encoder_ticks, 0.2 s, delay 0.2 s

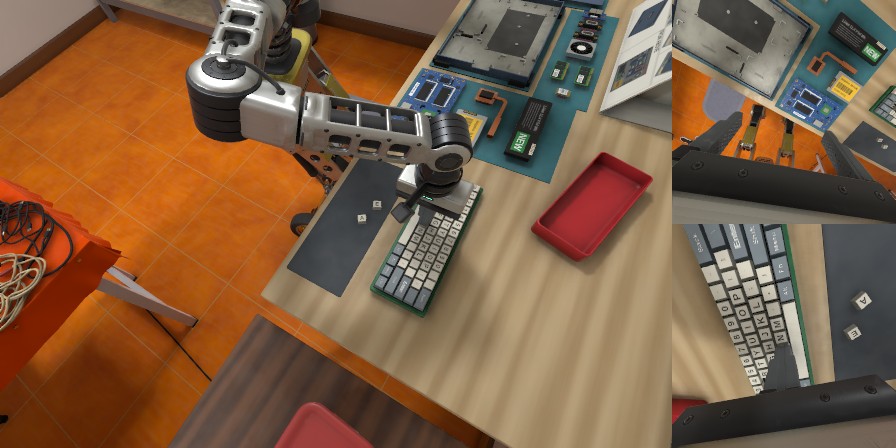R joints -48 104 33 93 -81 74 -61, 400 -473 864, 0 0 -100, -96 29 0, 0. L joints 118 10 -90 83 -63 98 -105, 403 -14 1090, 0 0 -100, 0 -100 0, 110. Torso joints 353. Base. Camera 363 -791 1424, -20 43 -88, 97 23 -11
1501,3234,2425,3110,1124,2888,1349,0,3394,2163,1027,2988,1333,3168,849,110,353,0,0,2048

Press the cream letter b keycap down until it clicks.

1474,3245,2418,3101,1129,2856,1346,0,3393,2160,1026,2983,1333,3169,847,110,353,0,0,2048
